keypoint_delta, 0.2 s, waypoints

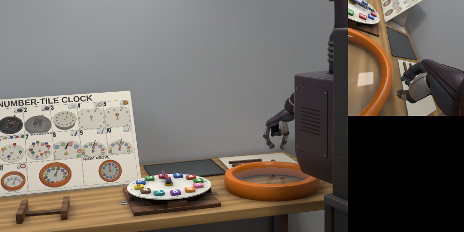R 298 406 1735, 0 100 0, -86 0 51, 19, tips 13 23 104, 20 55 105, 6 55 105, -8 34 55, -18 33 50. Base. Camera 1276, -1 17 99, 100 4 0

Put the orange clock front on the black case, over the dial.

R500500500497501503504501499t500500500m500499500r500500500l500500500 B505506449
